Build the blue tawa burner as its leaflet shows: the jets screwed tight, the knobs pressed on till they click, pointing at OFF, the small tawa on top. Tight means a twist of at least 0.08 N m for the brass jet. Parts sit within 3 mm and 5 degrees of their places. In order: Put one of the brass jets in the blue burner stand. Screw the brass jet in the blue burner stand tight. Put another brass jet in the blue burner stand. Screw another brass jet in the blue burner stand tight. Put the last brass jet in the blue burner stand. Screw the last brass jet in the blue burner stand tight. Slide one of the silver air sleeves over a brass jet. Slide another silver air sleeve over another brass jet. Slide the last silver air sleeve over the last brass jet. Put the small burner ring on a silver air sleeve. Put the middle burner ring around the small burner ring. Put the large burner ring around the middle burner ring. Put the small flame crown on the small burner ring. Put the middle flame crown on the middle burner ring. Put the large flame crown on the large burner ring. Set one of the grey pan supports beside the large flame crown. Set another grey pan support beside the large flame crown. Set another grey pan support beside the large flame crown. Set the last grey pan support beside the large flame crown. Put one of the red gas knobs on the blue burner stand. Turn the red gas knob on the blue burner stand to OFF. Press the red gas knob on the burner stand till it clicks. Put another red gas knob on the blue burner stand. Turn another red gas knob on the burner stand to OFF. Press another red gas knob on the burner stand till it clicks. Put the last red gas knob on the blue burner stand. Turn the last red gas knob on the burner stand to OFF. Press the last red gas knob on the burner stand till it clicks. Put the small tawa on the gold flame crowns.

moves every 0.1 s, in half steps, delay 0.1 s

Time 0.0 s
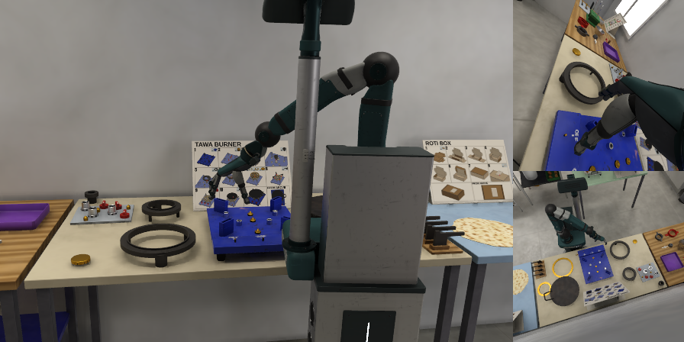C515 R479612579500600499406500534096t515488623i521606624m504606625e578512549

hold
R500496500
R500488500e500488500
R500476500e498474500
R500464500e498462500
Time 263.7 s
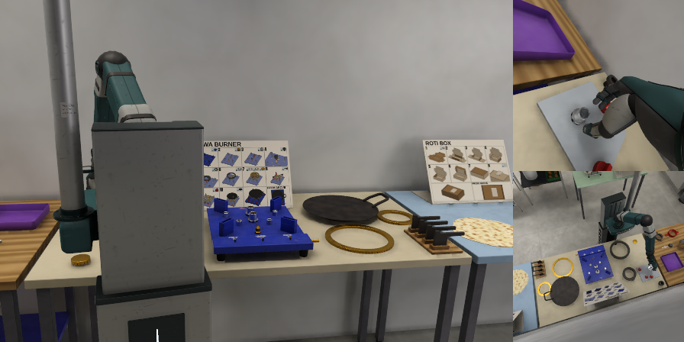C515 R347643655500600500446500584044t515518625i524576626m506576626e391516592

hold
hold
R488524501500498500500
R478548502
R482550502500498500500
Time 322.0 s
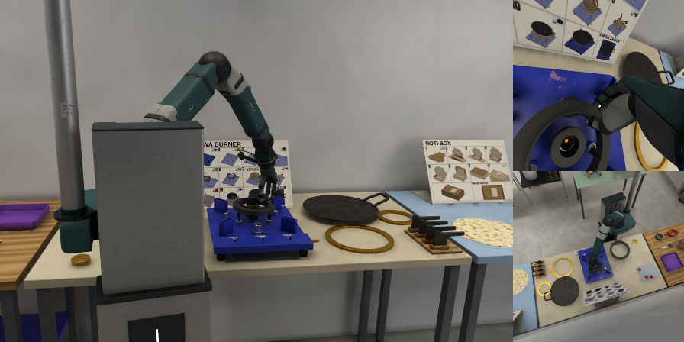C515 R509636647483594471553533578018t517530624i523564625m505563625e467515588

R498506500
R498508500
R498510500
R500494500
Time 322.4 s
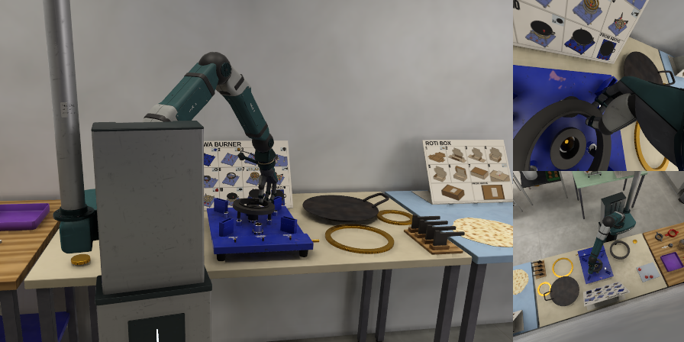C515 R509637647483594471553533578018t517531624i523564626m505563625e467515588

R500492498t500535482i497477490
hold
hold
hold
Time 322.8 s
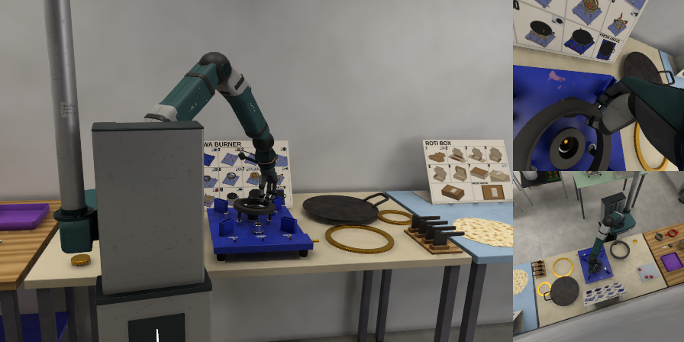C515 R509636647483594471553533578018t517531624i520564625m505564625e467515588

hold
R494496497500498498500
R490496499502494496500
R490494501505492494500t500535483i501477491
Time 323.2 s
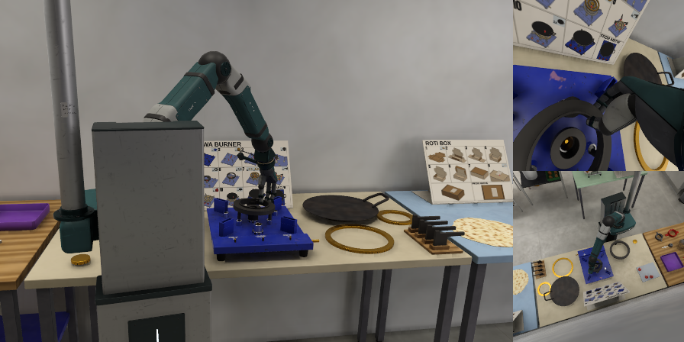C515 R508636647485595472552532579018t516531624i519564625m504564625e466515588

R492494501505494494500
R494494501
hold
hold
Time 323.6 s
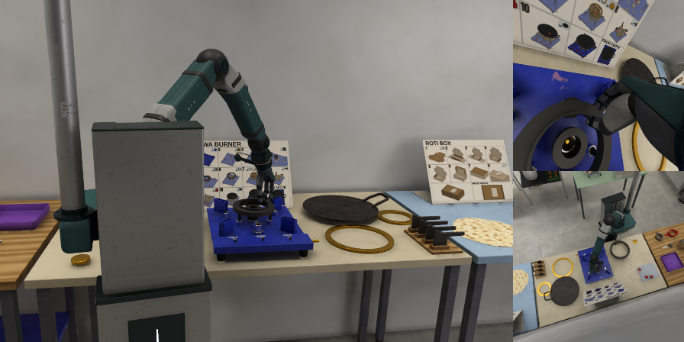C515 R507636647489596475551527582018t516531624i521564625m505564625e465513587

hold
hold
R498500502
R498504502
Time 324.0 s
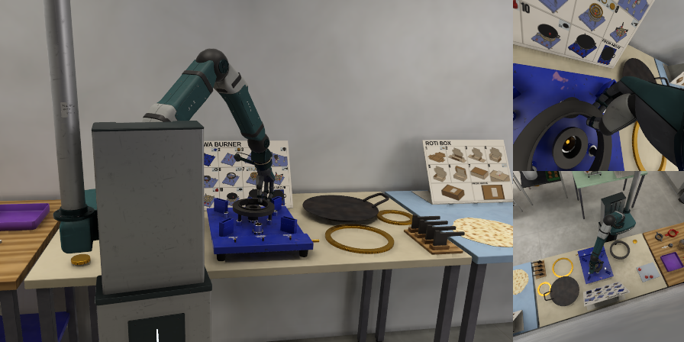C515 R507636647489596475551527582018t516531624i521564625m505564625e465513587

R498506500
R498506498
R500494500
R498492498
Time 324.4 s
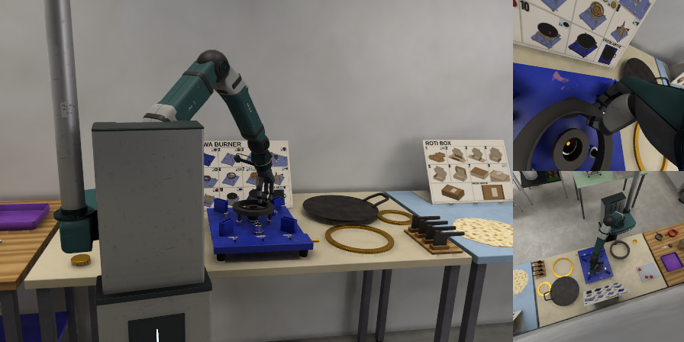C515 R507637648489596475551527582018t516531623i521564625m505564625e465514587

hold
hold
hold
hold
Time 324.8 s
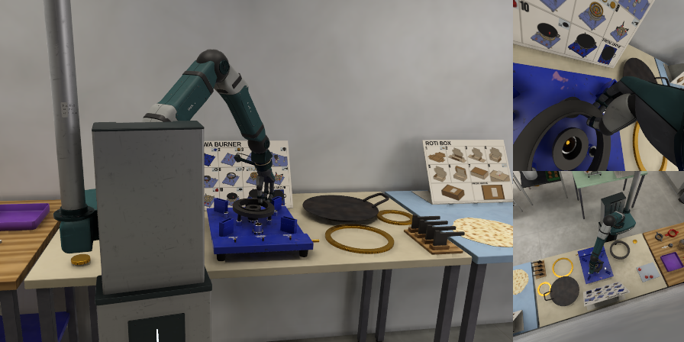C515 R507637647489596475551527582018t515531623i521564625m505564625e465513587

hold
R498498500
hold
R498498500
hold
R498500500
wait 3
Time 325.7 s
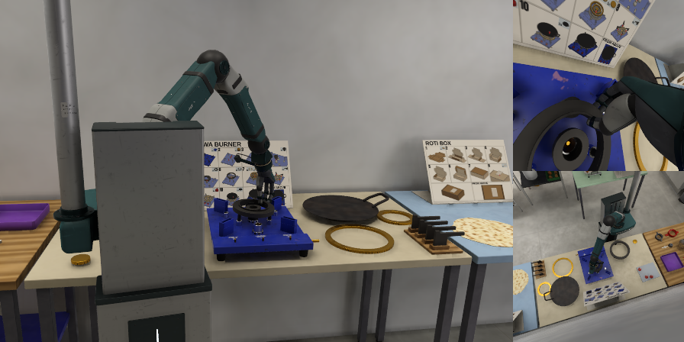C515 R507637648489596475551527582018t515531623i521564625m505564625e465514587

hold
R498498500
R498500500
hold
R500500500
R500500500
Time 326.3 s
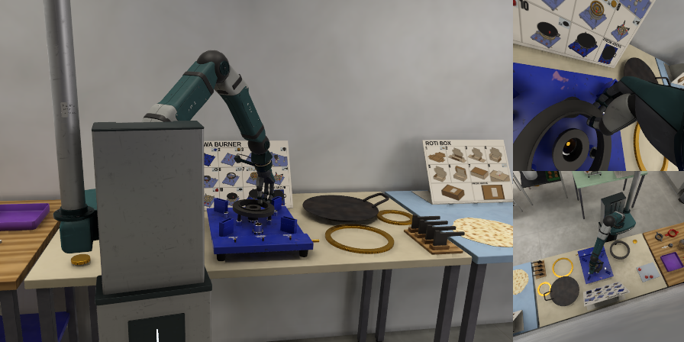C515 R507638648489596475551527582018t515531623i521564625m505564625e466514588

R498500500
R498500500498498502500
R498500500
hold
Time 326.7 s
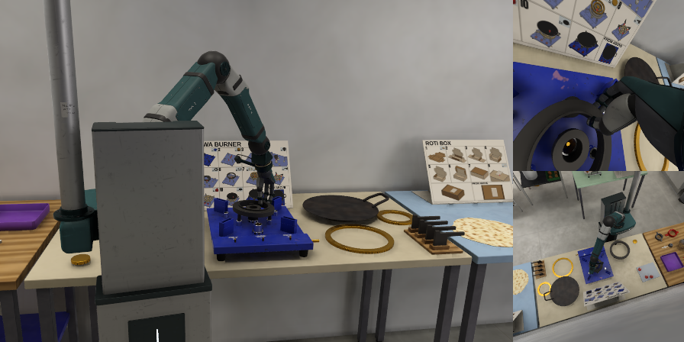C515 R507638648489596474550528582018t515531623i521564625m505564625e466515588

R498498500498500502500
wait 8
R498496500
hold
hold
hold
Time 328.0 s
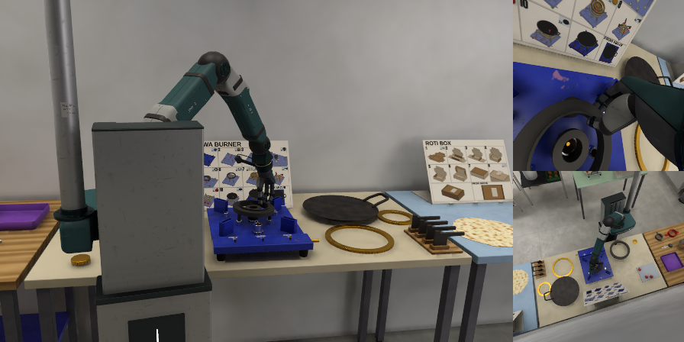C515 R507638648488596473550529581018t515531623i521564625m505564625e466515588

hold
hold
R498496500
hold
R500498502
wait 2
R498500502
R498498500
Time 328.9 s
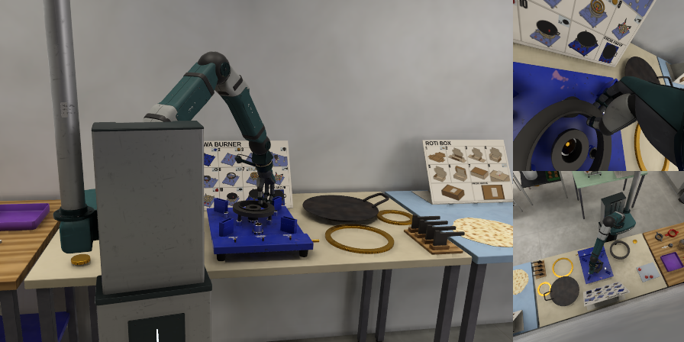C515 R508638648488596473550529581018t516531623i521564625m505564625e466515588

R498496498
hold
R498494498
R496494498
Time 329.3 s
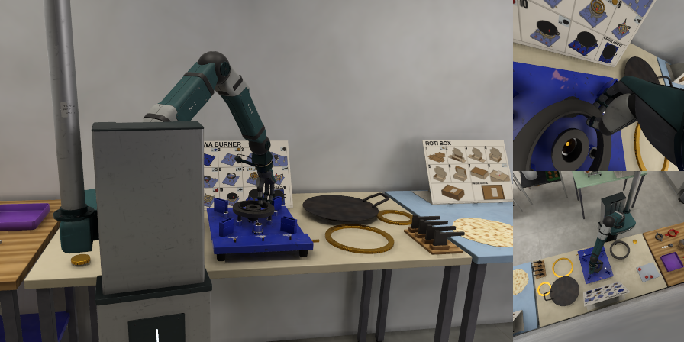C515 R507638648489596474550528582018t516531623i521564625m505564625e466514588

R496494500
R496496500
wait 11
Rt500534484i499476490m500487494
hold
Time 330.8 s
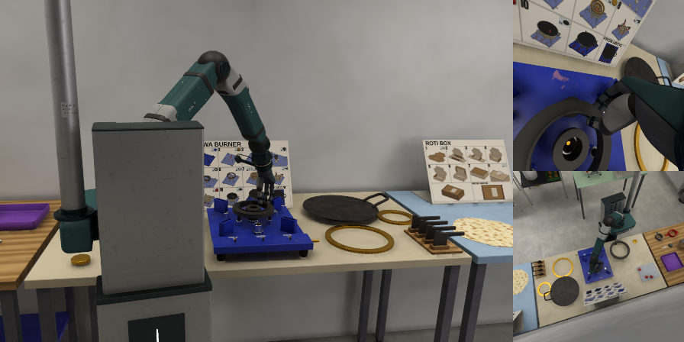C515 R507638647489596474550528582018t516531624i521564625m505564625e466514588

hold
R498498500
R500498498
R502498498
R500498498
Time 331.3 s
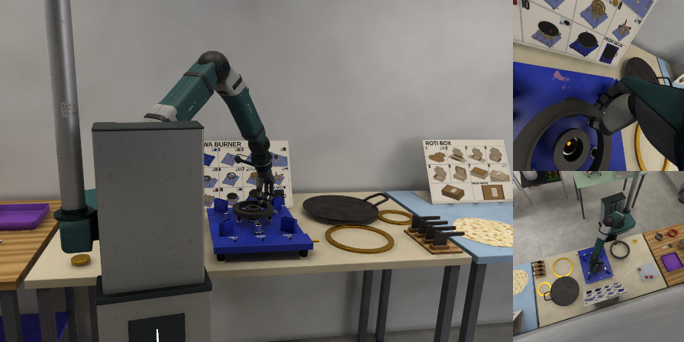C515 R507638648489596474550528582018t515531624i518564625m504563625e466514588

R500498496
R502498496
R502496496
R498494498
R498496498
R498498500
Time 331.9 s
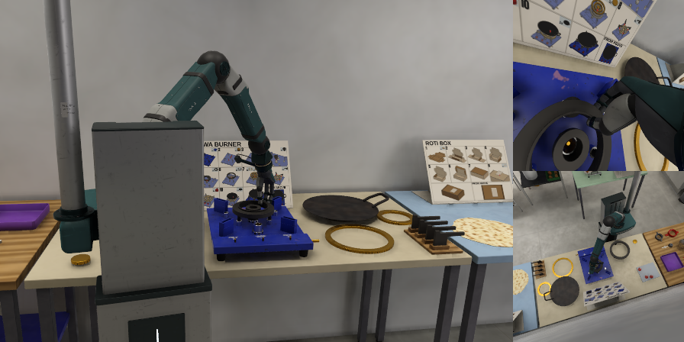C515 R507638648489596474550528582018t515530624i518564625m504564625e466514588

R498500498
R500500498
hold
hold
hold
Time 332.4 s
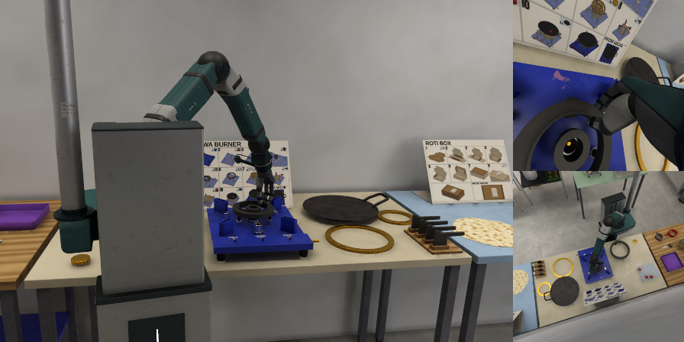C515 R507638648489596474550528582018t515530624i518564625m504563625e466514588

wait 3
Rt500535484m501488495
hold
R500498498
R502496500
hold
R500498500
R500500500
hold
R500500500
R502498500
R502496500
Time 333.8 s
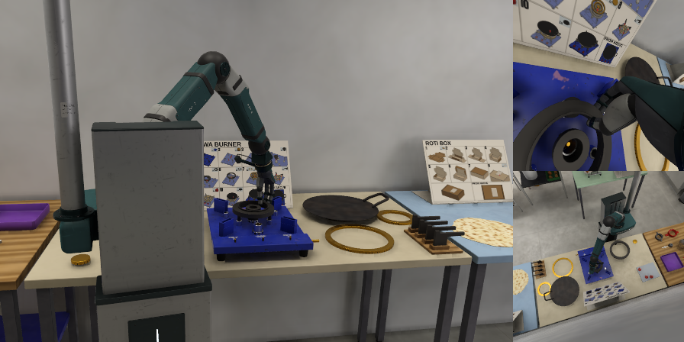C515 R507638648488596474550529582018t515530624i518564625m504563624e466515588

R500498502
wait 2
Rt499535483m501489496
R500498500
R504496500
R504496498
R504494498
R504492498
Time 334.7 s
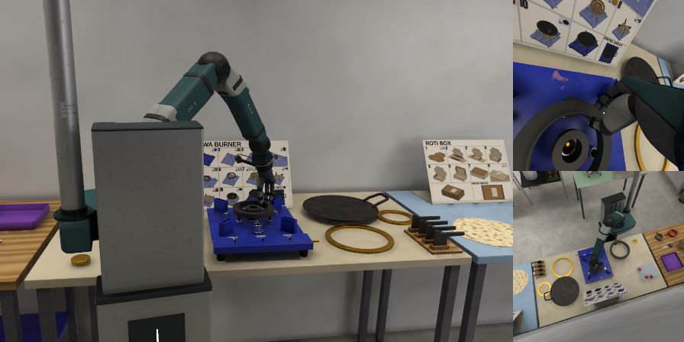C515 R507638648488596473550529581018t515530624i518564625m505563625e466515588

R500494500
hold
R500498502
R500500500
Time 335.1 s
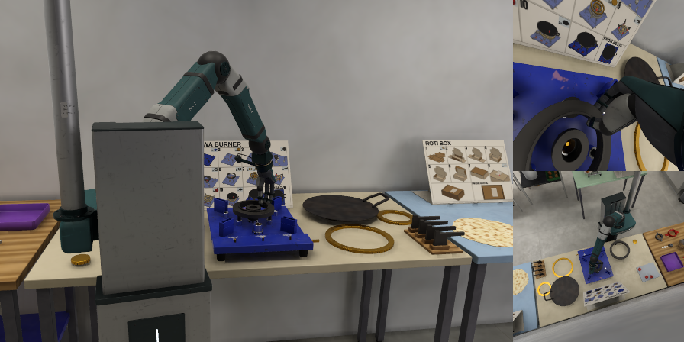C515 R507638648488596474550529582018t514530624i518564625m504563625e466515588

R500500500
hold
R502498498
R503496494
R498494498
R498496500
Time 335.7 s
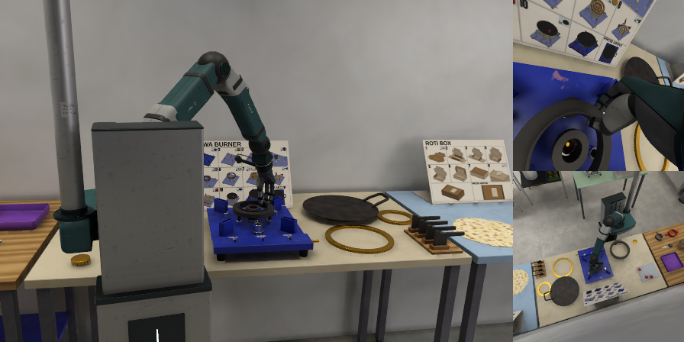C515 R507638648489596474550528582018t515530624i518564625m505563625e466515588

R498498500
R498500500
hold
R500498498
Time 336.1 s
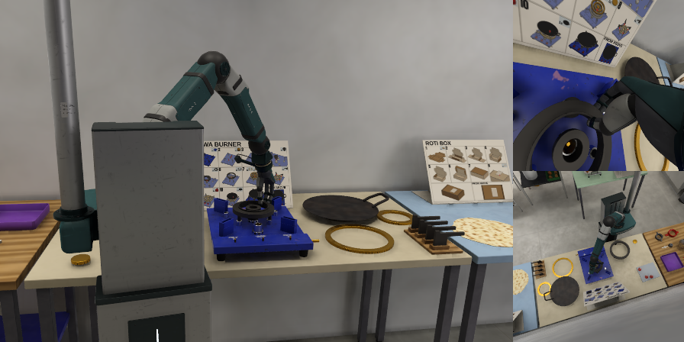C515 R507638648489596474550528582018t514530624i518564625m504563625e466515588

R500496496
R498494496
R498496498
hold
hold
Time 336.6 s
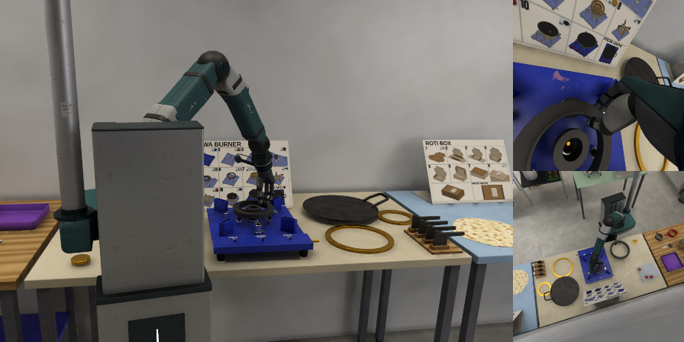C515 R507638648489596474550528582018t514530624i518564625m505563625e466514588

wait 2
R498496496
hold
R498494496
R498494498
hold
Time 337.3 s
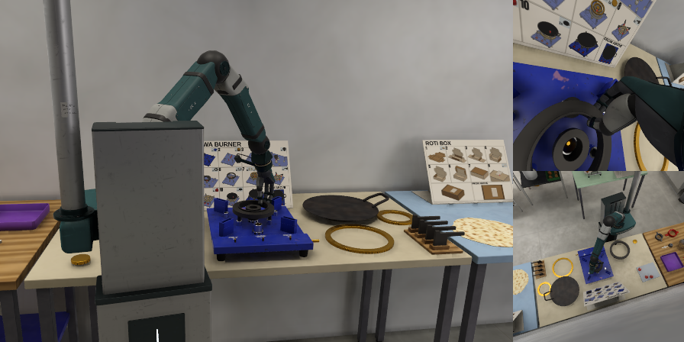C515 R507637648489596474550528582018t514530624i518564625m505564625e466514588

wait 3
R498498498
R496500496
hold
R498498496
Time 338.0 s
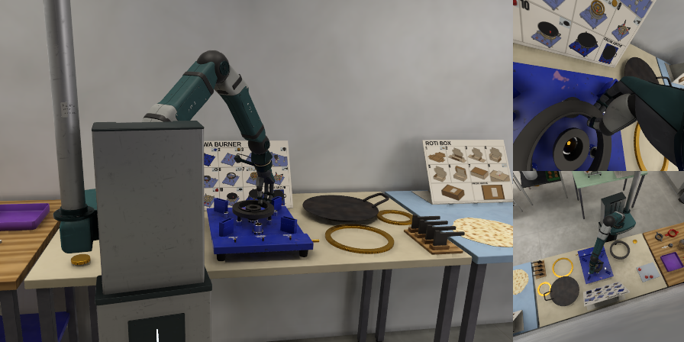C515 R507638648489596474550528582018t514530624i518564625m505564625e466514588

R499498494
R497496494
R496496496
hold
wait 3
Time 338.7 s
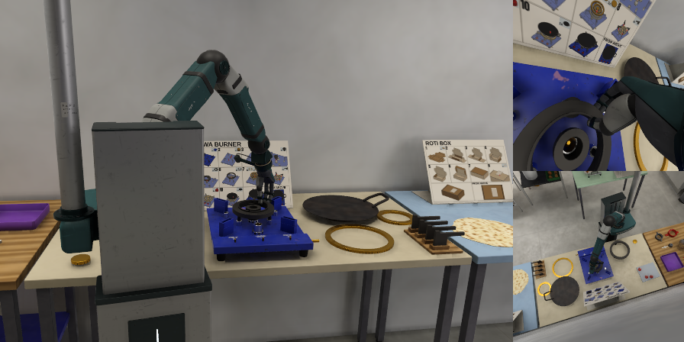C515 R507637647489596474550528582018t514530624i518564625m505564625e465514587

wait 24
Rt501535484i502475490m499488496
hold
Ri499477491m500489496
Ri493484494m501490496
hold
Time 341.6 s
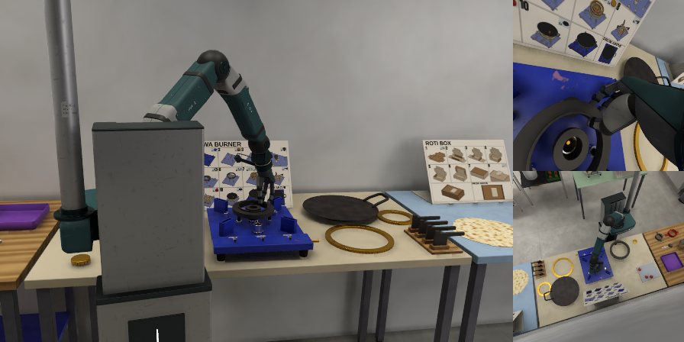C515 R507637647489596474551528581018t513530624i527564625m503564625e465514587

Rt503534484i495480492
Rt504533484i495477491m501487495
hold
hold
R500496496
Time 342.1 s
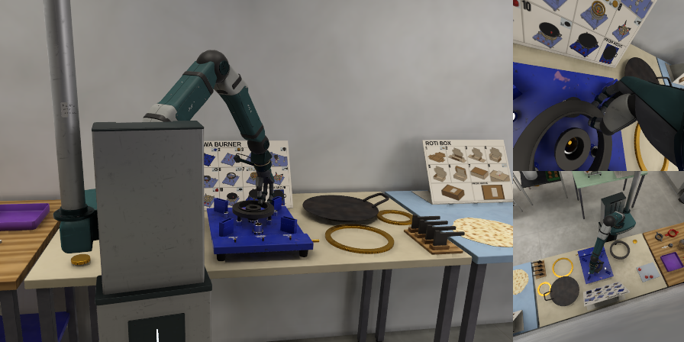C515 R506637647489596474550528582018t512532623i524565626m501565626e465514588

R500494500
Rt506533484i497476490
hold
hold
R500500496500500500500t505529487i495480493m502490496
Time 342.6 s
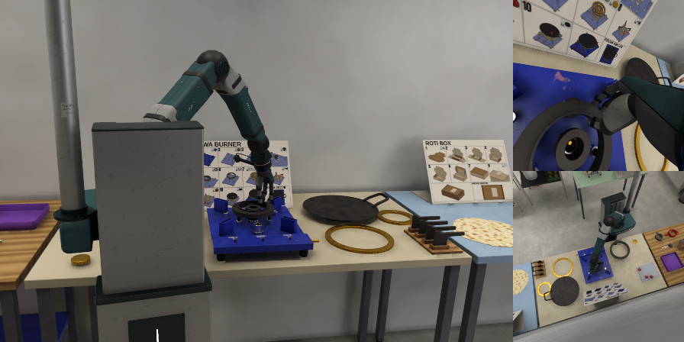C515 R506637648488596474550528582018t513531624i526564625m502565625e465514588

Rt502513496i497492498m501496499
Rt500499500i500501500m500501500
Rt500497500i501502500m499502500
Rt500495500i501504500m499504500
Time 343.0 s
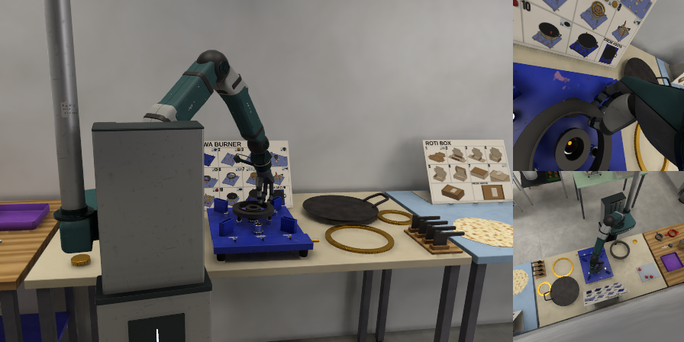C515 R506637647489596474550528582022t513530624i525567626m502567626e465514588

R500500500t501494500i499504499m501504499
Ri498503499m502503499
Rt502498501i496499500m502500500
hold
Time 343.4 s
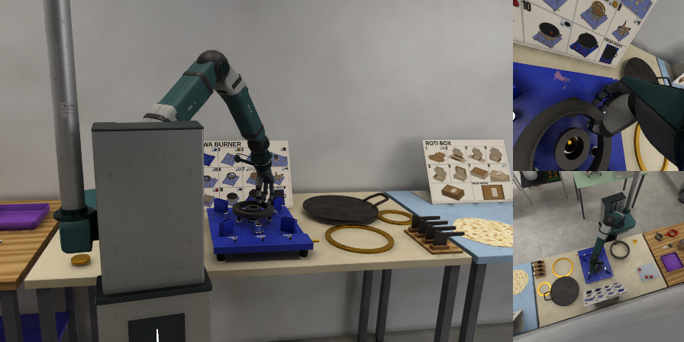C515 R506637647489596474550528582031t514525624i525571625m502571625e465514588

Rm501498500
Ri499499500
hold
hold
R500456498
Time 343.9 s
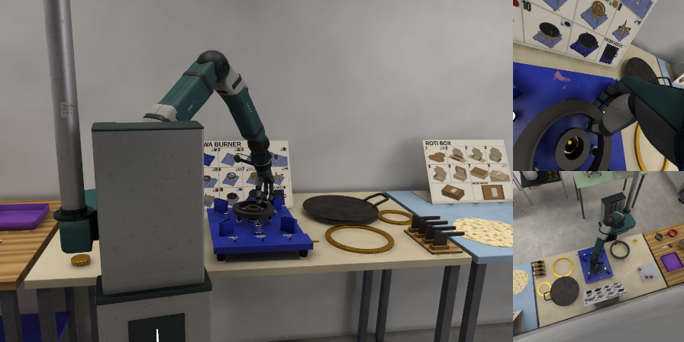C515 R506637647488596474550528582029t515525625i521569626m504569625e465514588

R498414496
R498394496
R498402500
R500438502
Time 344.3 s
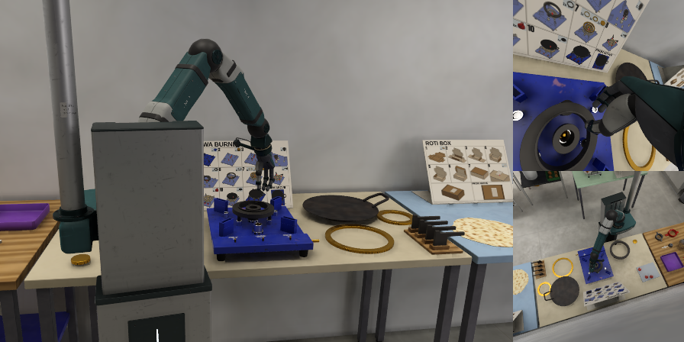C515 R506618647489596474550528582029t515525625i521569625m504569625e459504580

hold
hold
hold
hold
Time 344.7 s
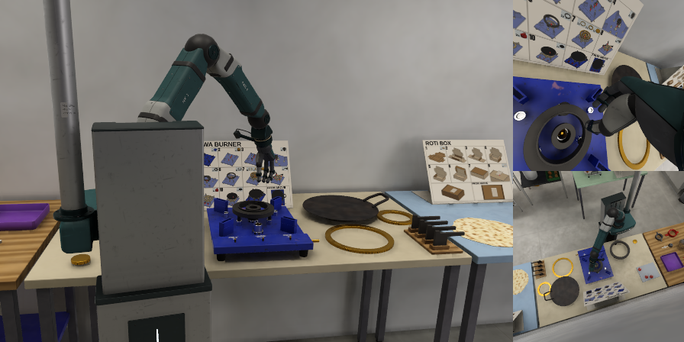C515 R506615647488596474550528582029t515525625i521569625m504569625e459503579

hold
B499500504
B496500510
B494500518
B491500525
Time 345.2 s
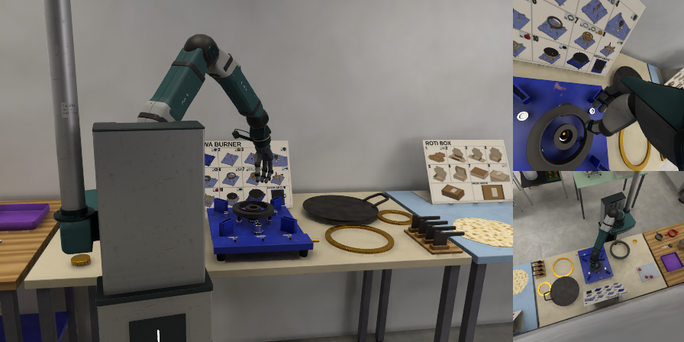C515 R503615648489596473548529583029t515525625i521569625m504569625e458503578

B489500532
B486500539
R498498500 B484499546
B481499552
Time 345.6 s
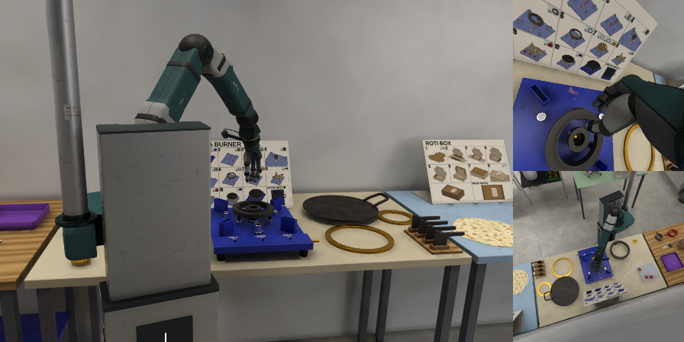C515 R493615649492596472540529587029t515525625i521569625m504569625e455503576

B479499557
R500500500500498500500 B478499562
B476498567
B475498572
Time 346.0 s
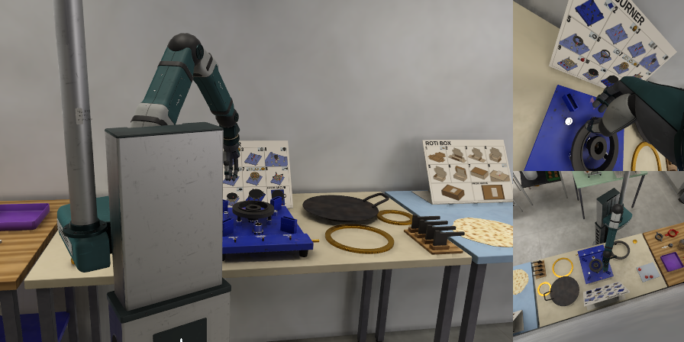C515 R472615650497596471523529593029t515525625i521569625m504569625e448503571

B473498574
R500500500 B472498577
B471498580
B471498583
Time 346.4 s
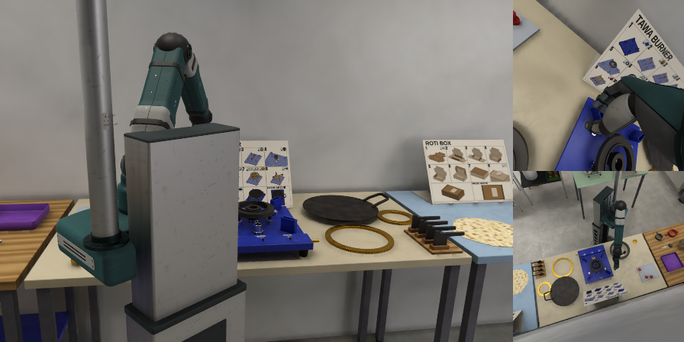C515 R447615645504596471502529596029t515525625i521569625m504569625e441503563

B470497584
B469497585
B469497583
B470497583
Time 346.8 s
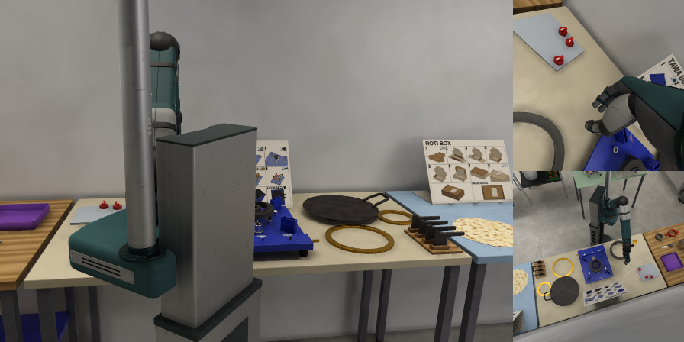C515 R417615631512596474474529592029t515525625i521569625m504569625e435503550

B471497583
B471497580
B472498577
B473498573
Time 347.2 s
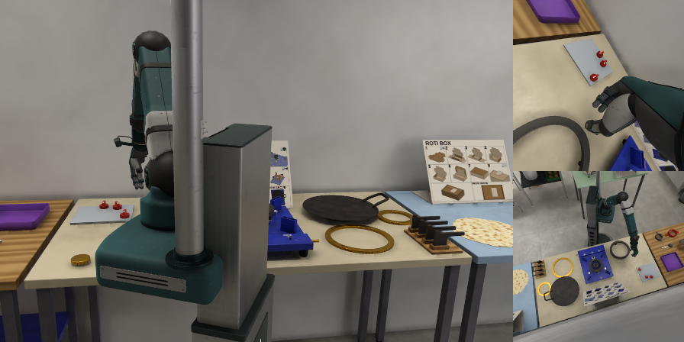C515 R396615613518596477453529583029t515525625i521569625m504569625e433503538

B474498571
B476498568
B478498562
B479498558
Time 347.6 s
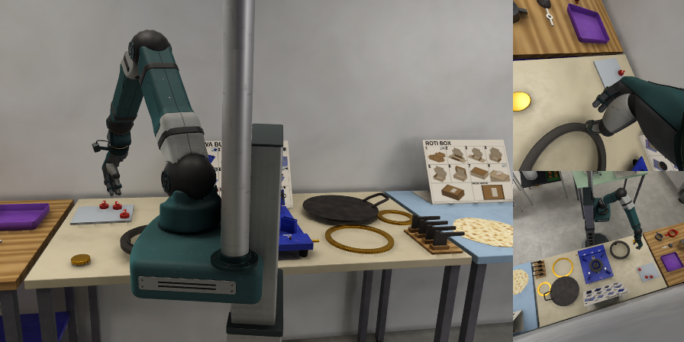C515 R383615594522596481437529572029t515525625i521569625m504569625e434503529

R500500500 B481498552
B484499545
R500500502 B487499539
B489499533
